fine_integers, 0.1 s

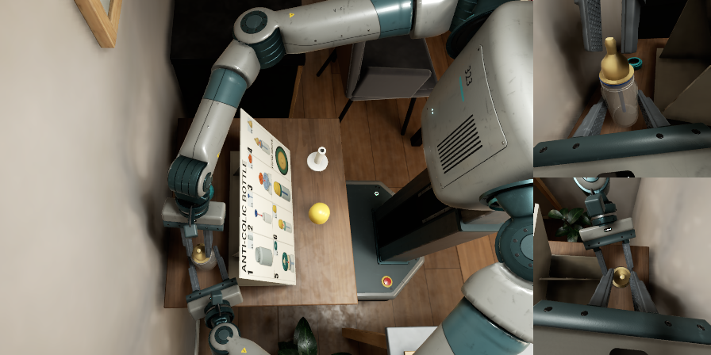R 633 179 171, 4 41 -91, 100 -8 0, 34. L 636 175 56, 30 -82 -50, -94 -34 0, 61. Base. Camera 501 321 1068, -4 -35 -94, -100 1 4
63309,17880,17127,-20766,-19170,-4449,3419,63570,17539,5556,18914,-13274,10972,6099,0,0,0

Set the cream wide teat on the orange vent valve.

63341,17954,18104,-20764,-19152,-4423,3419,63577,17544,5499,18927,-13279,10967,5454,4,9,2
